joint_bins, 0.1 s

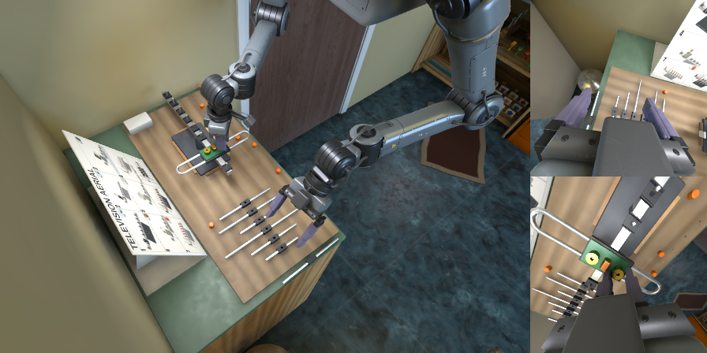R joints -1 4 -40 97 33 -94 48, 354 -59 141, 0 0 -100, -66 -76 0, 25. L joints -33 16 -6 124 11 -51 16, 372 297 207, 63 11 -76, 17 -98 0, 94. Torso joints 653. Base. Camera 624 539 967, -32 -43 -84, -84 54 4

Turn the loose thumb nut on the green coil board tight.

126 129 130 130 119 128 115 87 128 128 128 128 128 128 128 255 128 128 128 128
